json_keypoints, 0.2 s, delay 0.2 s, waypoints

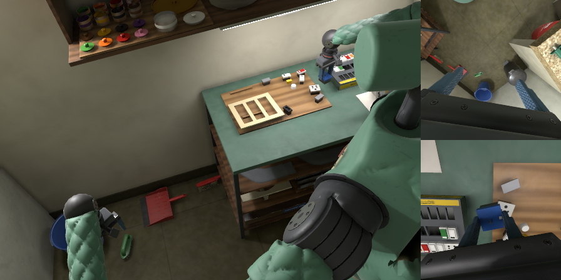R 538 -762 941, 0 0 -100, 34 94 0, 45. L 649 498 1094, 0 0 -100, 0 100 0, 110. Base. Camera 16 539 2076, 49 -43 -76, -76 -64 -12
{"right": {"points": [538.1, -761.9, 1061.4, 527.5, -792.3, 941.4, 549.4, -731.4, 941.4]}, "left": {"points": [649.2, 498.2, 1214.2, 648.9, 563.3, 1094.2, 648.8, 433.3, 1094.2]}, "base": [0.0, 0.0, 0.000]}

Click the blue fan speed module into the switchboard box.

{"right": {"points": [521.3, -868.5, 1061.8, 495.7, -874.6, 941.5, 549.6, -863.8, 942.0]}, "left": {"points": [648.4, 499.1, 1214.2, 648.3, 564.1, 1094.2, 648.2, 434.1, 1094.3]}, "base": [0.0, 0.1, 0.000]}
